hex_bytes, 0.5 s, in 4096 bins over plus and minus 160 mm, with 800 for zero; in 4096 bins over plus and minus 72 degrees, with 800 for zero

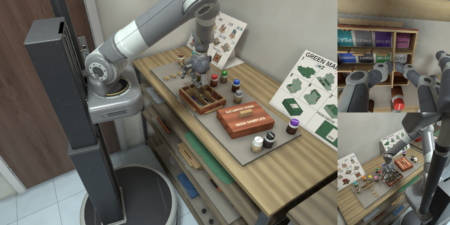R 126 697 1027, -5 99 9, -48 -10 87, 0, tips 0 -12 175, 30 96 176, 0 10 177, -30 95 176. Base. Camera 1633, -2 65 76, 100 3 0

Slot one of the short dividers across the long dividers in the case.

80D7F389880881A803FFF8007C681D80080080080085F82E800800800800800800
